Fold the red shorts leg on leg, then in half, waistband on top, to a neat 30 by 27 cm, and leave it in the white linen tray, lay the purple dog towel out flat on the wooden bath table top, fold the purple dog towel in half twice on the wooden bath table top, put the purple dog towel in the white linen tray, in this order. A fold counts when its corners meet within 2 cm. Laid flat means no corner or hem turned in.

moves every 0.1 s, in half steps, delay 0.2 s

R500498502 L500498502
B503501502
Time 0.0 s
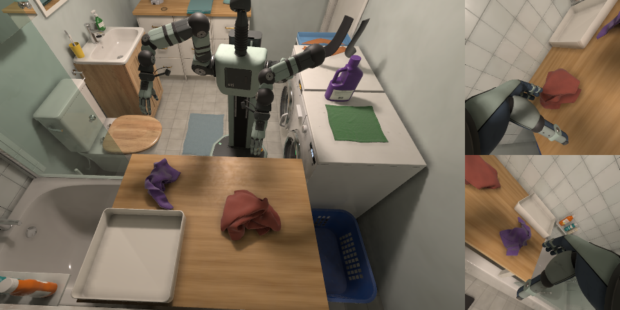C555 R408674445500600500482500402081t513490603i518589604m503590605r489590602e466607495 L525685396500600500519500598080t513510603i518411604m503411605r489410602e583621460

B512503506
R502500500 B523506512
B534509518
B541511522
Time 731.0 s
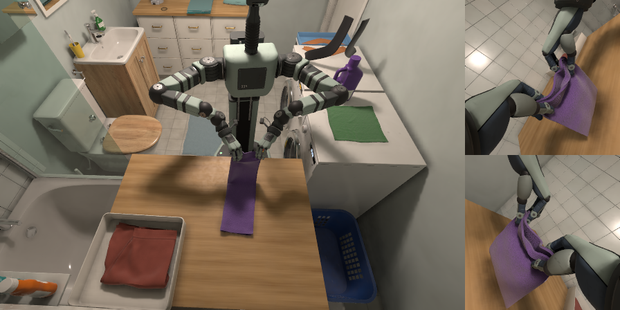C555 R507709391520592466546460421000t515535605i517549606m505546606r490540603e418661445 L530708392477592468553540575000t515465606i519453607m503457606r489462602e622666443

B543503477
B538502480
B530502484
B520501489
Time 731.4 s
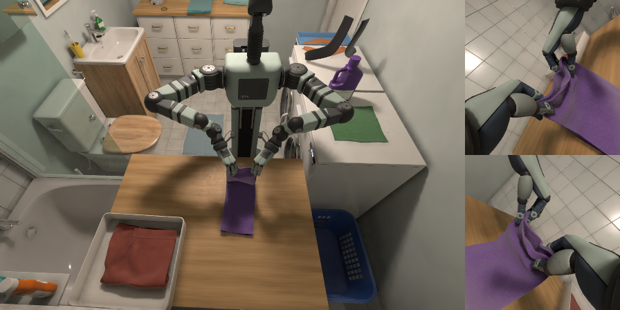C555 R501710374518592465541461418000t515535605i517549605m505546606r490540602e416661436 L524709373475592470557539572000t516465606i519453607m503457606r489462602e620666423

hold
hold
hold
hold
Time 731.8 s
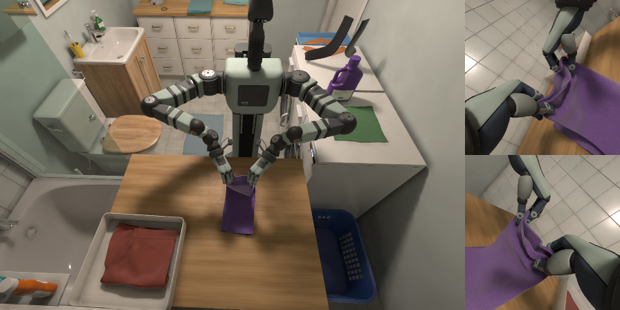C555 R497710365517592465539461416000t515535605i517549605m505546606r490540602e414661431 L520709364474592471560539570000t516465606i519453607m503457606r489462602e618665410

hold
hold
hold
hold
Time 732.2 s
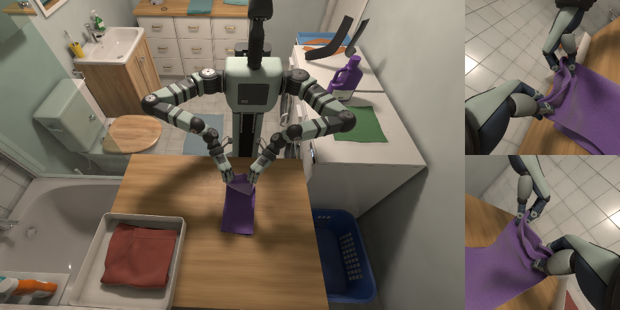C555 R497710366517592464539461417000t515535605i517549605m505546606r490540602e414661431 L521708365474592470560539570000t516465606i519453607m503457606r489462602e618665411

hold
R502498502 L500498502500500500500
hold
R500500502 L502502502
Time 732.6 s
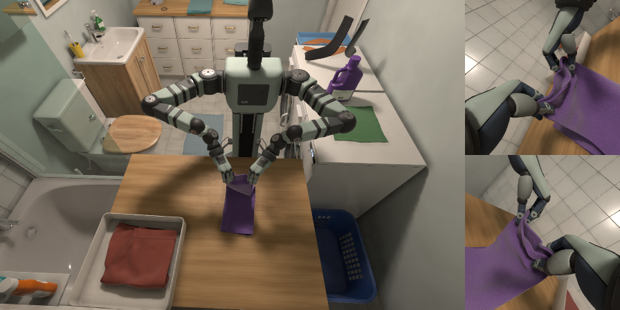C555 R497710366517592464539461417000t515535605i517549605m505546606r490540602e414661431 L521708365474592470560539570000t516465606i519453607m503457606r489462602e618665410

hold
hold
R500500504
hold
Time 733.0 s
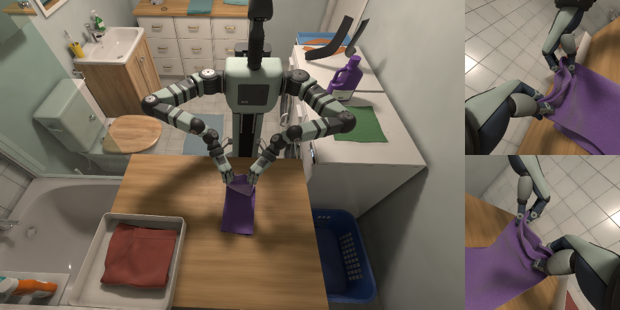C555 R497709366517592465539461417000t515535605i517549605m505546606r490540602e414661431 L520708365474592470560539570000t516465606i519453607m503457606r489462602e618665410

hold
R500502494502500502500 L502500494502500498500
R500504484504500502500 L500502486504500496500
R497506474508500504500 L499506474506500494500
R497508464512498506500 L499510466510498492500
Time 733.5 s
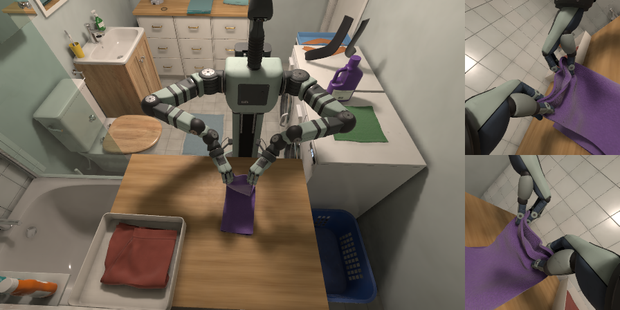C555 R497710364516593466539462416000t515535605i517549605m505546606r490540602e415660430 L520709363475593472560538570000t516465606i519453607m503457606r489462602e616665410

R497512458514498508500 L497514460512498490500
R497518454514498508500 L497518456512500488500
R497520454514498508500 L497522454514500488500
R495520456516500510500 L497524456514498488500e451500479
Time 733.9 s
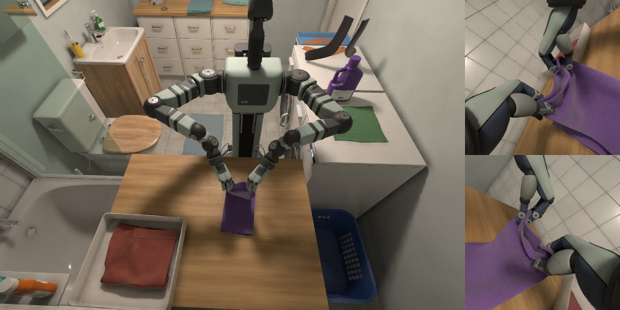C555 R496713355512596475542472413000t515535605i517549605m505546606r490540602e421658424 L519712355482596479562528573000t516465606i519453607m503457606r489462602e610662406

R497524458516500510500 L499526458514498488500e449502479
R497528460516498510500 L499530460514498488500e448500486
R495534462518498509500 L499534462516498486500e437502482
R495538464518500509500 L499540466516498486500
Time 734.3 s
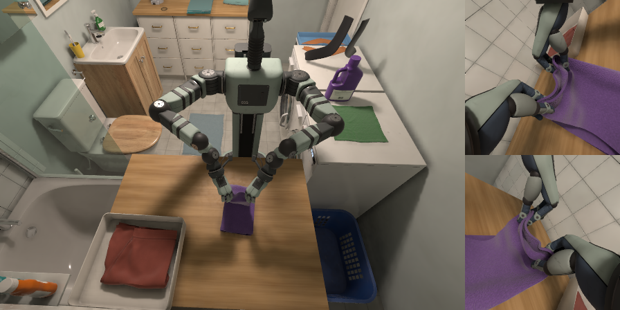C555 R496718346506599487544486411000t515535605i517549605m505546606r490540602e429657417 L518718345490599489563514576000t516465606i519453607m503457606r489462602e599662402

R495540466516500510500 L499544468516498486500
R495540470516500510500 L501544470514498486500
R495542474516500510500 L503544472514498488500
R495540476514500510500 L503546476512498490500
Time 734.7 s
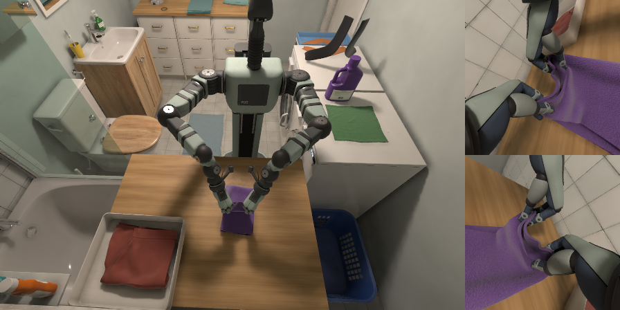C555 R495727338500600501545500411000t515535605i517549605m505546606r490540602e440658410 L517727338500600501563499578000t516465606i519453607m503458606r489462602e585663400

R495538480510500508500 L505546482510498490500
R496534486508500506500 L506540486508498490500
R496528492508500506500 L506530492506498492500
R496520494 L506522496504498494500
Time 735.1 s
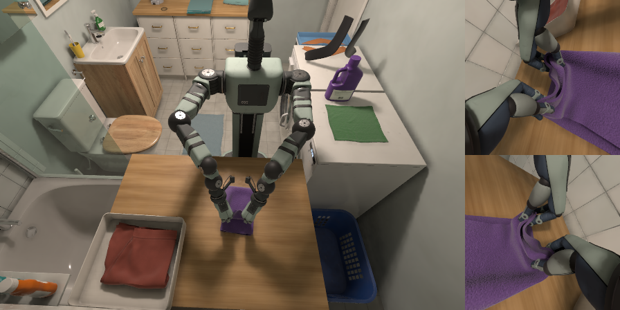C555 R495734334496600509545509411000t515535605i517549605m505546606r490540602e448660406 L517735333505600508562490578000t516465606i519453607m503458606r489462602e573665400

R496510498502500504500
R496504502
hold
hold
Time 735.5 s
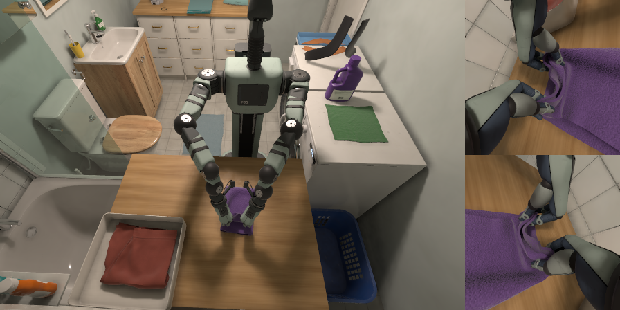C555 R494737332494599512544514411000t516535605i517549605m505546606r490540602e454662405 L517738331508599511561487578000t516465606i519453607m503458606r489462602e562668402

R500494504 L512494506
R502486502500498500500 L514486506500498498500
R506482500 L518482505
R508482498500498502500 L520484505500498498500
